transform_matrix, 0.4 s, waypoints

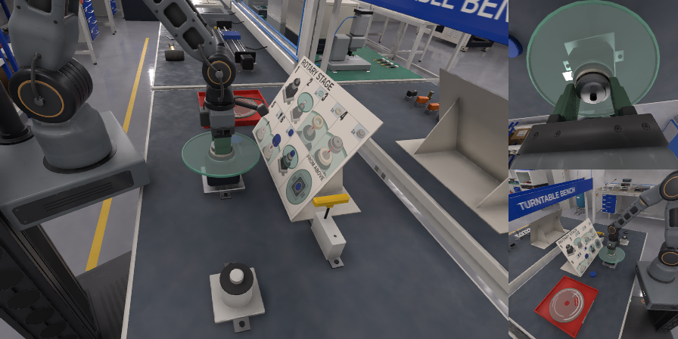R 351 -176 126, 0 -1 -100, -40 -92 1, 50. Base. Camera 51 -678 511, 50 60 -63, 80 -60 6
matrix: 0.915 -0.403 0.003 0.351 -0.403 -0.915 -0.007 -0.176 0.005 0.005 -1.000 0.126; gripper: 0.050
base: 0.000 0.000 0.000

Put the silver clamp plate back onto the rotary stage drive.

matrix: 0.915 -0.403 0.003 0.351 -0.403 -0.915 -0.007 -0.176 0.005 0.005 -1.000 0.124; gripper: 0.069
